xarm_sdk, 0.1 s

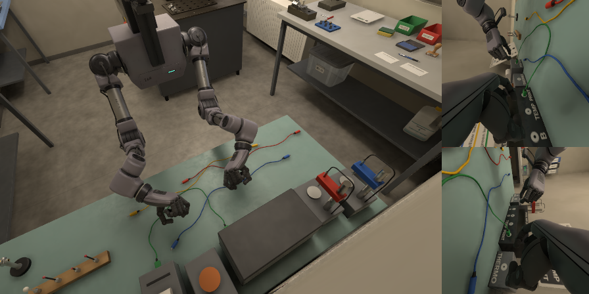R 745 -189 95, 76 -1 -64, 16 97 18, 15, tips 16 25 108, 23 67 109, 5 44 74, -11 40 66, -27 38 59. L 744 64 97, 79 -4 -62, -9 98 -17, 16, tips 16 -25 108, 23 -68 109, 5 -44 74, -11 -40 66, -27 -38 60. Base. Camera 1052 -150 815, -56 26 -78, 47 88 -5
right.set_servo_cartesian([744.5, -189.2, 94.9, 164.8, 48.1, 159.4])
right.set_gripper_position(137)
right.move_thumb(15.6, 25.0, 108.1)
right.move_index(22.8, 67.4, 109.0)
right.move_middle(5.0, 43.5, 74.0)
right.move_ring(-11.3, 39.9, 65.8)
right.move_little(-27.1, 37.6, 59.2)
left.set_servo_cartesian([743.8, 63.9, 97.0, -164.4, 50.2, -162.6])
left.set_gripper_position(138)
left.move_thumb(15.6, -25.1, 108.2)
left.move_index(22.8, -67.6, 109.5)
left.move_middle(5.0, -43.7, 74.1)
left.move_ring(-11.3, -39.9, 65.8)
left.move_little(-27.0, -37.5, 59.5)
base.move(0.0, 0.0, 0.0)

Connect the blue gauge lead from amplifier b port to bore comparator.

right.set_servo_cartesian([746.5, -193.7, 96.7, 165.0, 48.2, 159.6])
right.set_gripper_position(133)
right.move_thumb(15.6, 24.9, 108.1)
right.move_index(23.2, 68.3, 109.0)
right.move_middle(5.0, 43.5, 74.1)
right.move_ring(-11.4, 39.9, 65.9)
right.move_little(-27.4, 38.0, 59.6)
left.set_servo_cartesian([746.0, 59.3, 98.0, -164.1, 50.2, -162.4])
left.set_gripper_position(137)
left.move_index(23.1, -68.5, 109.5)
left.move_middle(5.0, -43.7, 74.2)
left.move_ring(-11.6, -40.3, 65.0)
left.move_little(-27.3, -37.5, 59.1)
base.move(0.8, -2.0, 0.0)
